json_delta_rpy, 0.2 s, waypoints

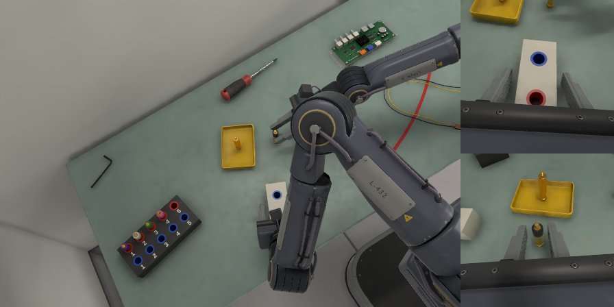R 547 270 51, 22 81 -55, 97 -26 0, 30. L 386 372 24, 70 -32 -63, -42 -91 0, 72. Camera 157 481 966, 41 -8 -91, -50 -86 -15

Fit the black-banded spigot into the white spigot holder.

{"right": {"position": {"x": 1.1, "y": 2.9, "z": -2.3}, "rotation": {"roll": 0.0, "pitch": -0.1, "yaw": -0.1}}, "left": {"position": {"x": 1.4, "y": -0.5, "z": -4.6}, "rotation": {"roll": 0.1, "pitch": 0.1, "yaw": 0.1}}}
